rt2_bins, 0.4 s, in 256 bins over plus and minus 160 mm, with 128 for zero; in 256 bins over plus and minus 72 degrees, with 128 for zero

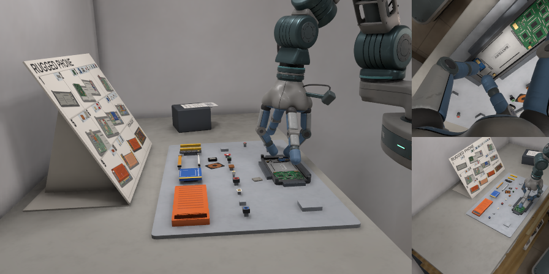R 430 66 36, 12 1 -99, 99 11 12, 12, tips 0 -16 157, 123 0 139, 0 15 157, -124 0 139. Camera 524 933 286, 9 -97 -24, -100 -8 -4

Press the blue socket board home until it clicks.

0 132 130 123 128 129 128 235 128 128 128 128 128 128 128 128 128 128 128 128
